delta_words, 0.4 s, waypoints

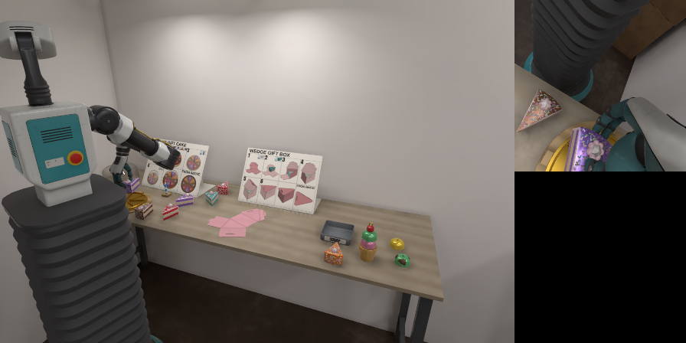R -665 627 1487, 14 95 27, -44 30 -85, 33, tips 15 23 124, 24 70 126, 7 70 125, -10 43 56, -22 42 51. Base. Camera 789, 0 36 93, 100 1 0

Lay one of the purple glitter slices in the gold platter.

R right 1 away 1 tipaway 0 close 15t501521494i499490498m500490497r500500500l500500500 B534536555
